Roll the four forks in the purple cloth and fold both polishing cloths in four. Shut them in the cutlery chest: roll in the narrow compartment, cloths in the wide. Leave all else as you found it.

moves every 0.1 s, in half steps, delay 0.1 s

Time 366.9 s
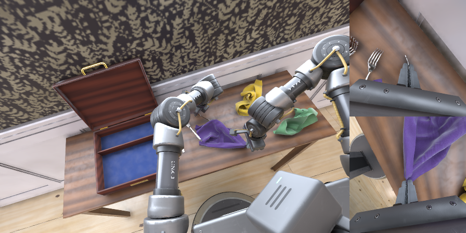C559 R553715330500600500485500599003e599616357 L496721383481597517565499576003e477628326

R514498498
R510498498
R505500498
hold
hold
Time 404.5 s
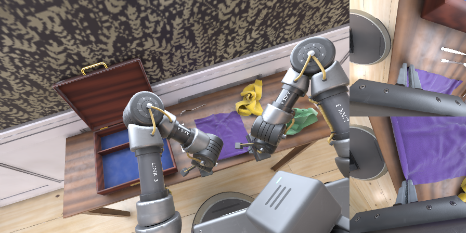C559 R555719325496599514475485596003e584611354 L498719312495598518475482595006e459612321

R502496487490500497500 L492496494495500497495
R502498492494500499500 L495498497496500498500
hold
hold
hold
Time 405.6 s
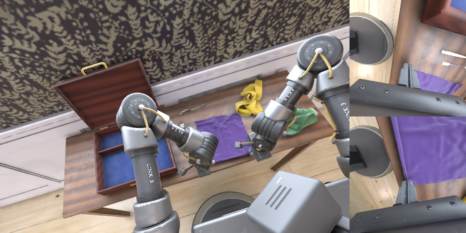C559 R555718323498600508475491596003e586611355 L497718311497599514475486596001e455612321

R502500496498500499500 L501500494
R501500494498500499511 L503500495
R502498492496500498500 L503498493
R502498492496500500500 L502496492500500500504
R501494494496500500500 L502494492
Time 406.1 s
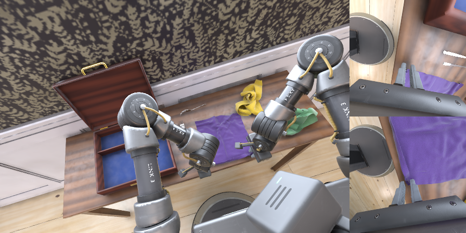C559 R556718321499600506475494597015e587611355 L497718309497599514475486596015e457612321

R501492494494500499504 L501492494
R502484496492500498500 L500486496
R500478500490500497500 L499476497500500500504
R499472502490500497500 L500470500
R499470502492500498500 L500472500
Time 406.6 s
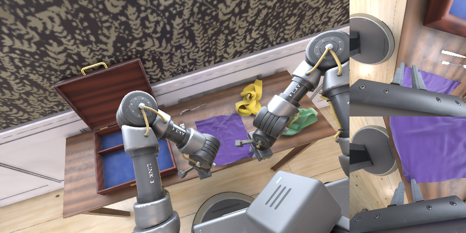C559 R556714321500600499475501597019e592607354 L497714308497599514475486596019e456607319

R500480500495500497500 L500482500
hold
hold
hold
R500500500
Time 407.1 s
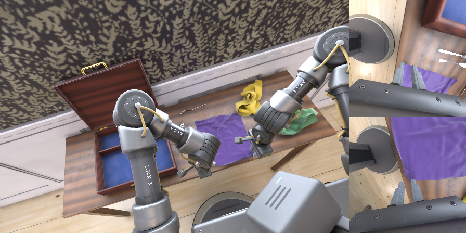C559 R556711321501600497475504597019e594605354 L497711309497599514475486596019e456605318

hold
L502500501
hold
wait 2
R506490512500500504503 L498490519
R513480524499500506506 L494480541502500501503e477480487
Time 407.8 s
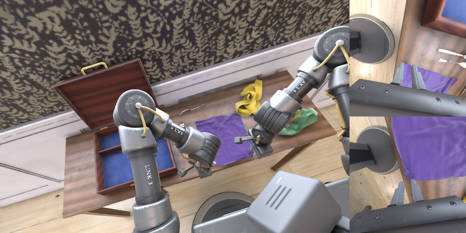C559 R556711322500600497475503597019e595605354 L497711310497599514475486596019e455605318

R520472536498500508500 L489472559e467474482
R523468540497500507500 L488470567502500501503
R524466543498500508500 L486468571502500501500
R523466544498500508505 L486468575
R524466547498500508500 L485470577503500499500
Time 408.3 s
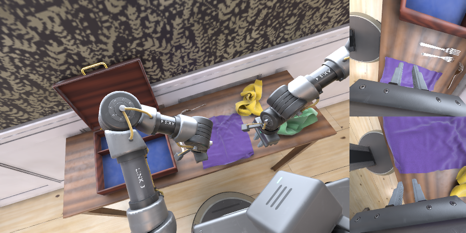C559 R561703332493600495474503597030e616601351 L494704326496599515475484596024e447600314

R523466549498500508500 L486472580504500500500
R520470545498500508500 L485480577e495492493
R517476544499500506500e549492481 L484486575
R514480544499502506500e535494483 L485494573502500501500
R512484545 L484502575504500502500
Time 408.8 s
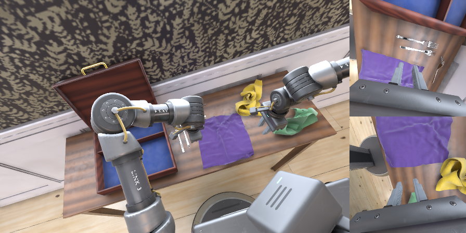C559 R566696343487599493475503597030e631599346 L490699346496598517475483595024e445599313

R510486545498504504500 L486510575
R511486547500504504500 L485512577
R511488547500504504500 L485516577503500499500
R509488546501504503500 L485518577504500500500
R507490546501506503500 L484520575
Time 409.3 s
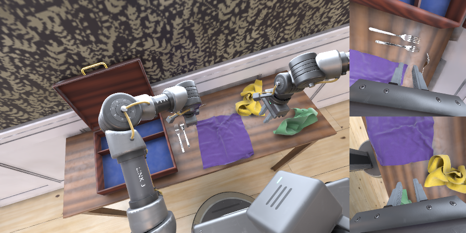C559 R569693355483598493477503597030e636600345 L486702365495598519475481595024e448605316

R505490545501506503500 L486520571e528522516
R505492540501506503500 L487518565504500502500e528524516
R505492536501506503500 L489516559e526526515
R504492529501504503500 L490514548e523524513
R502494523501504503500 L493512539
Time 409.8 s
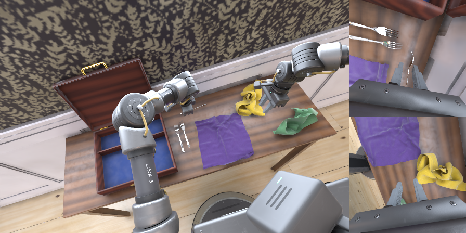C559 R570691365480598494482502598030e637601344 L483707381495598520475479595024e455612321

R502496514 L495506524
hold
L499498502503500499500
hold
hold
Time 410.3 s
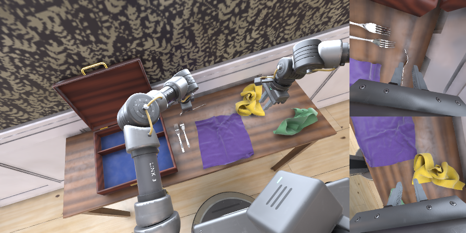C559 R570690366480598495483502599030e637601344 L482708384495598521475478594024e456613321

hold
L499514502
L499528506
L498538508
L498538508e500540509
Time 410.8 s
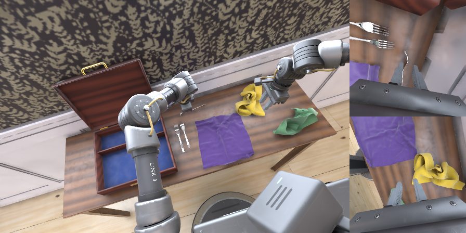C559 R570690366480598495483502599030e638601344 L482712385495598521475478594024e456617322

L497536505e498540508
L498532504
L498524504
L499520502
hold
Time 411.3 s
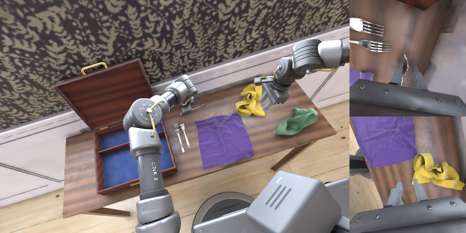C559 R570690367480598495483502599030e638601344 L481719386495598521475478594024e456624324

L500506500
hold
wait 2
L500498500500500500494
hold
hold
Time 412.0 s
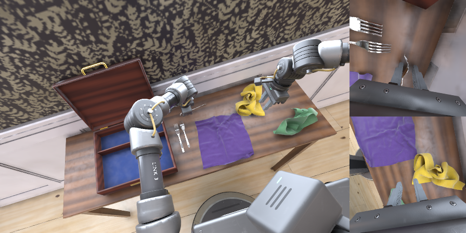C559 R570690367480598495483502599030e638601344 L481720386495598521475478594018e456625324

hold
L500500500500500500494
hold
hold
hold
L500500500500500500495
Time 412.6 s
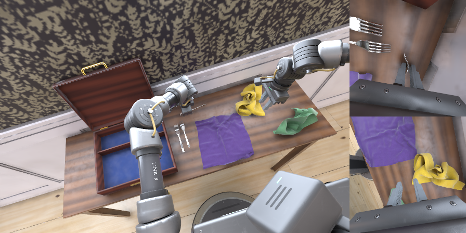C559 R570690367480598495483502599030e638601344 L481720386495598521475478594012e456625324

hold
hold
hold
L501500498500500500495
hold
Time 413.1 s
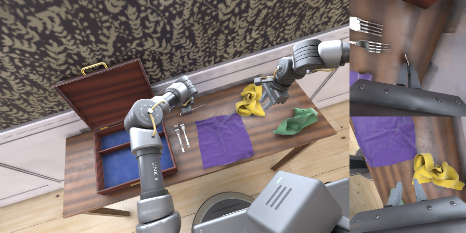C559 R570690367480598495483502599030e638601344 L481720386495598521475478595003e456625324

hold
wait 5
L498490499
L499478497
L500468496
L503464493
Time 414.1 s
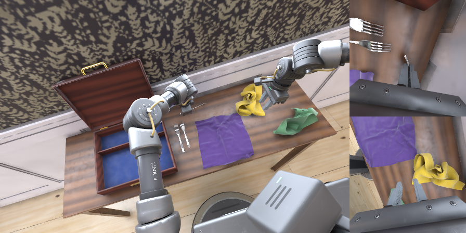C559 R570690367480598495483502599030e638601344 L481717385495598521476478595003e456622323

L510460489504500502500
L518460482505500503500
L528458474512500503500
L534458470514500502500
L534462472516500503500
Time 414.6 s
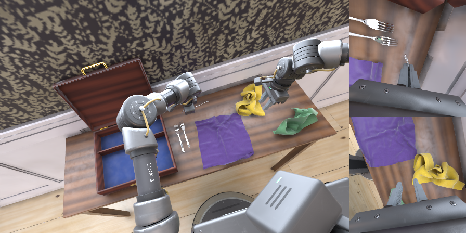C559 R570690367480598495483502599030e638601344 L487707381493596528476471593003e454614321

L529470476512500503500
L518482486508500502500
hold
L500500500500500500500
Le503496499
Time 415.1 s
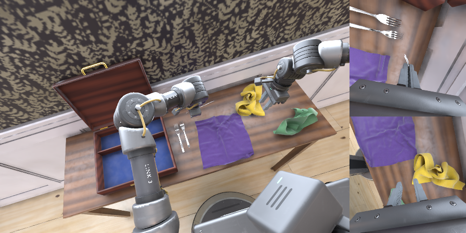C559 R570690367480598495483502599030e638601344 L491703378491594534476465591003e454610320

hold
R500500500
hold
L508500493504502500500
L521502479513504502500
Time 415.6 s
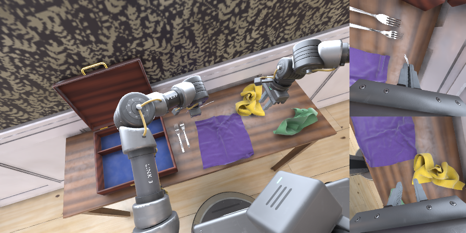C559 R570690367480598495483502599030e637601344 L491703377492593535477464591003e454610320

L536504466521506503500
L546506460526506506500
L549508457529506505500e543496507
L548510456529508505500e554498508
L540514457528508507500
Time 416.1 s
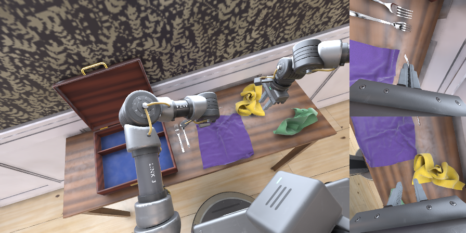C559 R570690367480598495483502599030e637601344 L502704368490583554483445582003e461609321

L538520458526506506500
L532528460526504506500
L530534461526504506500
L526534464524506505500
L524528469521504503500
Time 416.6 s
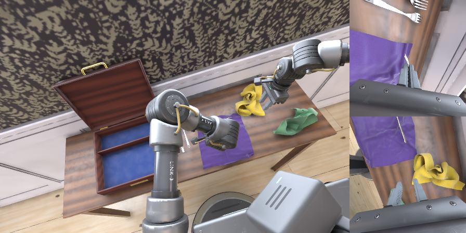C559 R570690367480598495483502599030e637601344 L510711358490569572490427568003e482616324

L517520479514502502500
hold
hold
L497500501500500500500
hold
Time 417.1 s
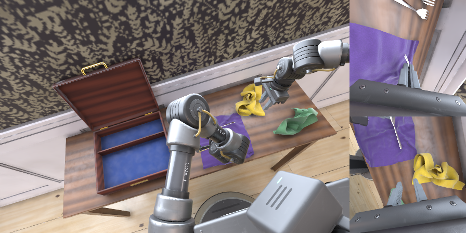C559 R570690367480598495483502599030e637601344 L512714356490564576492423563003e491621324

hold
L501508498
L501518498
L500524500
L499520502
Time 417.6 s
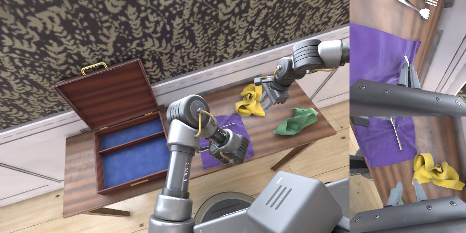C559 R570690367480598495483502599030e637601344 L512717355490564576492423563003e491623324

L500512500
hold
hold
hold
L499500502500500500510
L499498502
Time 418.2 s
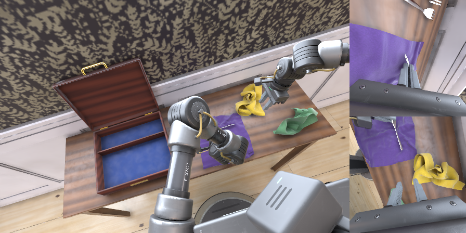C559 R570690367480598495483502599030e637601344 L512718356490564577492423563003e492625324

L498496504
L498496504
hold
L500498500
L500498500
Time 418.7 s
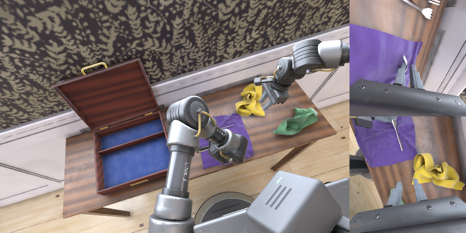C559 R570690367480598495483502599030e637601344 L512718356490564577492423563013e491624324

hold
L500498496
L502494492e505490498
L502490486e513484495
L502486481
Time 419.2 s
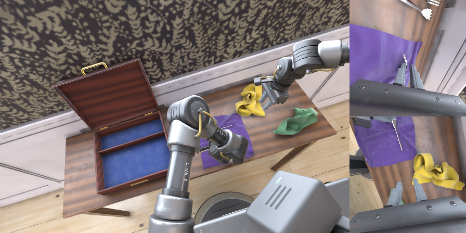C559 R570690367480598495483502599030e637601344 L512717355490564576492423563013e492623324

L503484479
L501480479498500499503
L498472477493500497500e503456490
L496462476488500497504e485432489
L493458477484500497500e463426489
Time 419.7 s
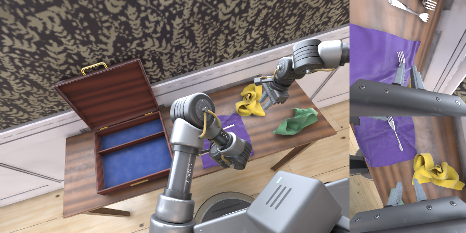C559 R570690367480598495483502599030e637601344 L512710349491567574491426566017e494614321

L493460477482500496500
L495474487486500498500
L498490495
hold
hold
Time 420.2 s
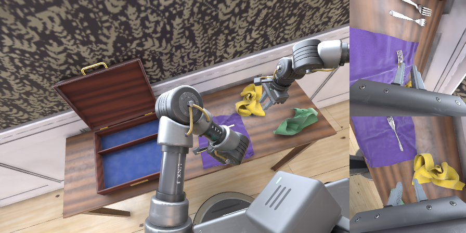C559 R570690367480598495483502599030e637601344 L511705346492573567490432573017e487606320

L494496499496506503500
L487494498489512508500
L483492498486516511500
L482490500485518513500
L482488500485520513500
